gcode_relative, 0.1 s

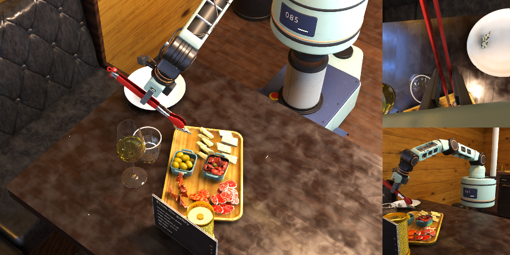R 851 -120 124, 25 -42 -87, -96 -25 -15, 19. Camera 1748 751 1475, -51 -39 -76, -61 79 0

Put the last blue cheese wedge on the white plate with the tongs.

G91 G1 X-11.1 Y-14.9 Z0.6 A0.0 B0.6 C-1.7 S13.6
